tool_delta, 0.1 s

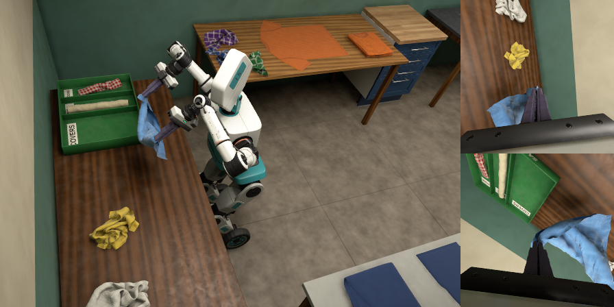R -271 1188 1396, -69 68 -26, 60 34 -72, 1. L -172 1187 1110, -70 68 -25, -64 -74 -22, 2. Base. Camera 1606, 9 74 66, 99 -12 0

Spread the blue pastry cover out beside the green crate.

R486494492503497503499 L502514487495500499498 B500500500
